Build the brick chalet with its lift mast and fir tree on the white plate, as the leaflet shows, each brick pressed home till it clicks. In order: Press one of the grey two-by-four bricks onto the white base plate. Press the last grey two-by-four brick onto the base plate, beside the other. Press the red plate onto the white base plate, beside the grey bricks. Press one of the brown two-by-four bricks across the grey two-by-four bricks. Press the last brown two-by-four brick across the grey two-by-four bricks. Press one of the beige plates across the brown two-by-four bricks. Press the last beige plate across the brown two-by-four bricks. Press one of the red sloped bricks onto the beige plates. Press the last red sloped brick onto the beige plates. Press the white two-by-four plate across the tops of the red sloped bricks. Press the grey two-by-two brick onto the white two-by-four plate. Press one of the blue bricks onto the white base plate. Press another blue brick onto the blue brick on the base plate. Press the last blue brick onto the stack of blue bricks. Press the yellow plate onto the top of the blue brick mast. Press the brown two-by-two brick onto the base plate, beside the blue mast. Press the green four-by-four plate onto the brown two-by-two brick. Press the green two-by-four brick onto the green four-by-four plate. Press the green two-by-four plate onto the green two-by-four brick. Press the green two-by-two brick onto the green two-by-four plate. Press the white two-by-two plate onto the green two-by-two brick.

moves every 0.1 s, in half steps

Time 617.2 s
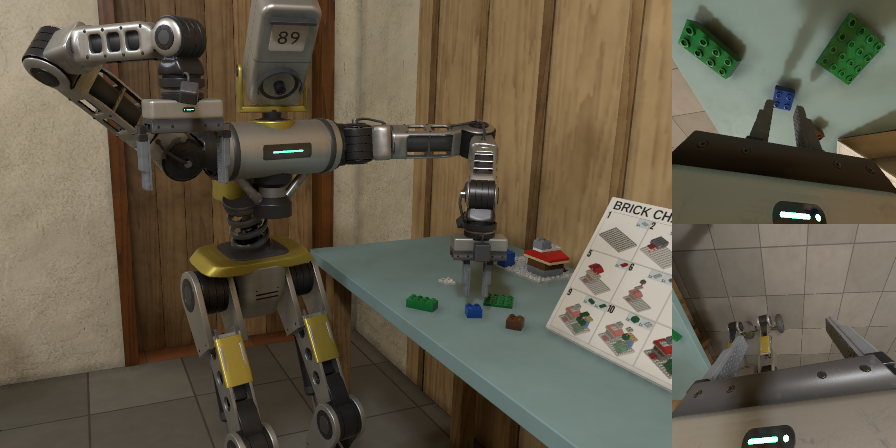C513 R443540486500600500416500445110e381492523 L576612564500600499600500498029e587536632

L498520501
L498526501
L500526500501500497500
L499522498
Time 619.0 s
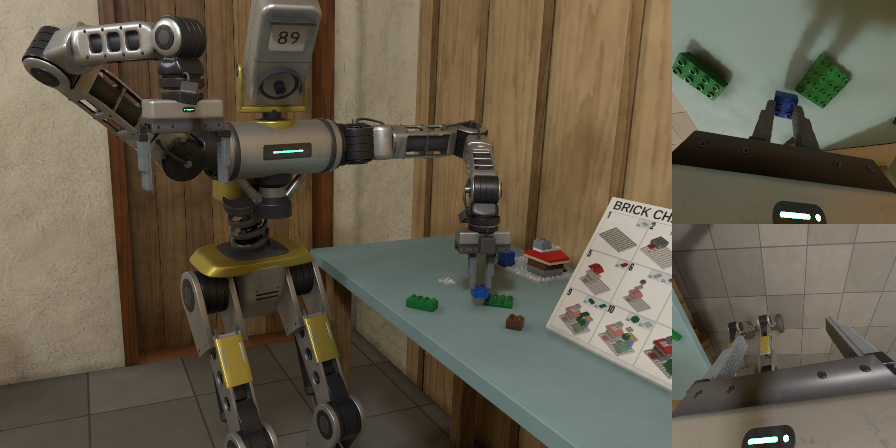C513 R443540486500600500416500445110e381492522 L582611578501600500600499505025e585537648

L542484591500486500500
L544484590503486501500
L544484590503486501500
L542484591500486500500
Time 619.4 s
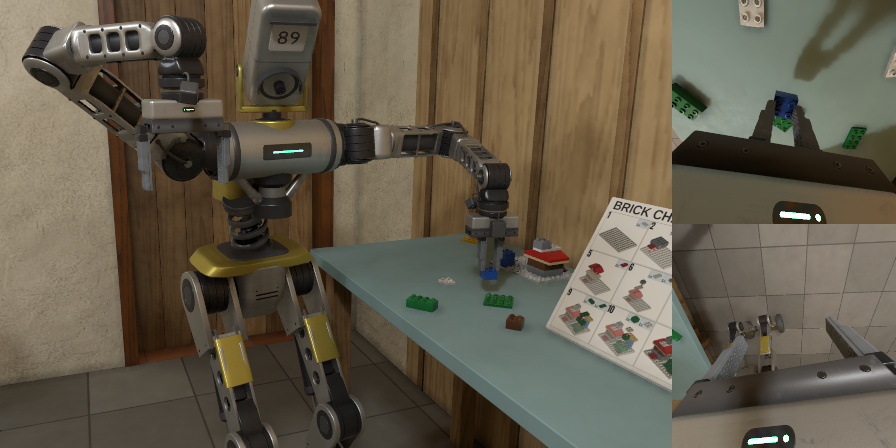C513 R443540486500600500416500445110e381492522 L592607598500600500599500515025e576539667

L543484593500488500500e447520569
L543484593502488499500
L542484591502486499500
L542484591502486499500
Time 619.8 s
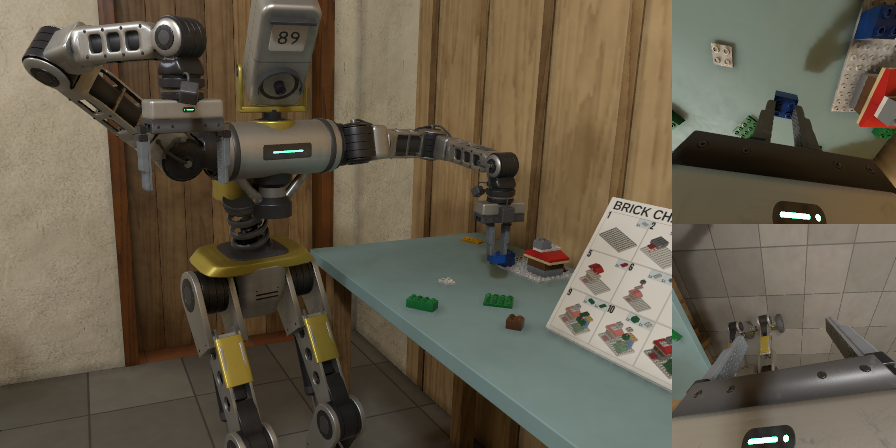C513 R443540486500600500416500445110e381492522 L601604619500600500597500525025e564543681

L544482590500486500500
L544482590500486500500e465508528
L542484591500488500500e470514522
L541486587502488499500
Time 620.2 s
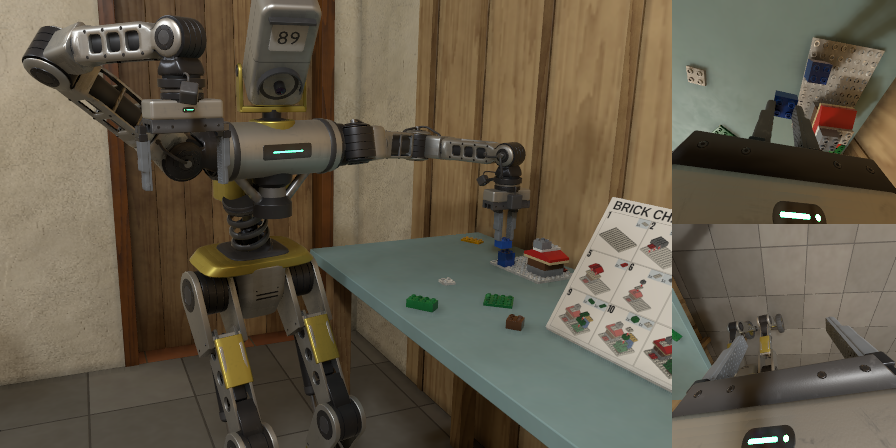C513 R443540486500600500416500445110e381492522 L611600639500600499594500535025e556545687

L533496573502488499500
L527506556502492499500
L516514530
L505518509500498500500
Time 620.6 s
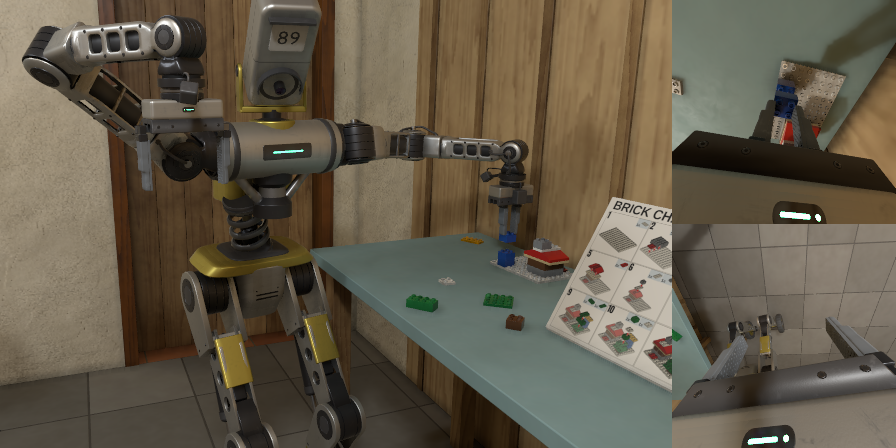C513 R443540486500600500416500445110e381492523 L617600652500600500591500541025e555545689

L500516500
L499510498
hold
L500502500
